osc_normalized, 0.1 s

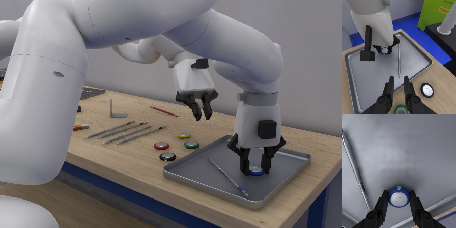R 650 -200 33, -1 0 -100, 89 -46 0, 44. L 650 -16 125, -28 -71 -65, -93 37 0, 20. Camera -8 -685 388, 61 74 -28, 77 -64 0

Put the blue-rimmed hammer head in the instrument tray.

[0.000, 0.000, 0.000, 0.000, 0.000, 0.000, 0.24, -0.002, 0.006, -0.003, 0.000, 0.000, 0.000, 0.54]
